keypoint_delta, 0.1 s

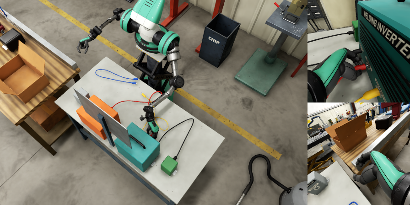R -625 1740 1474, -14 57 -81, -99 0 16, 32, tips 15 23 125, 24 70 125, 6 71 125, -10 40 66, -21 39 60. L -52 1871 746, -36 84 -41, -79 -4 61, 13, tips 9 -33 123, 24 -58 124, 6 -63 125, -10 -43 56, -22 -42 51. Base. Camera 1936, -1 87 49, 100 1 0

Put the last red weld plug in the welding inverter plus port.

R498501497496501502505501501t500500500i500500500m500500500r500500500l501500499 L489503491508500493489499507t511461480i497518492m499519490r500500500l501501501 B500500500
